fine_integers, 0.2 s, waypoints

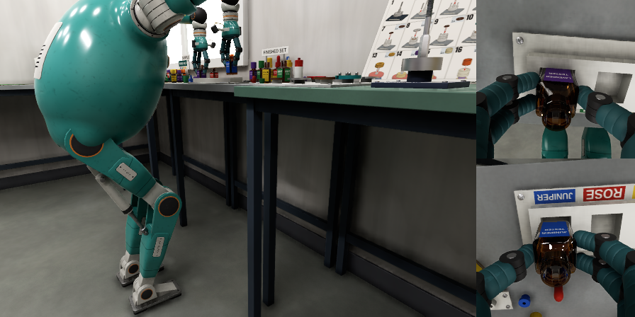R 401 -126 942, 0 0 -100, 0 100 0, 31, tips 0 -25 145, 12 23 147, -12 23 146. L 403 124 916, 0 0 -100, 3 -100 0, 31, tips 0 25 145, 12 -22 147, -12 -23 146. Base. Camera -270 -1100 883, 56 78 -28, 81 -58 -2
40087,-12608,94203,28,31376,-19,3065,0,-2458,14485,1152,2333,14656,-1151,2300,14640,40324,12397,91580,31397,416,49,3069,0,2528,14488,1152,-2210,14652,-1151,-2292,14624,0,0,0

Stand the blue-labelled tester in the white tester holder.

39972,-12464,93422,-100,31405,-29,1653,0,-902,13939,1152,1179,14290,-1151,1182,14320,40323,12387,91484,31394,417,49,1600,0,2382,14438,1152,-2112,14602,-1151,-2193,14574,-19,-21,-1
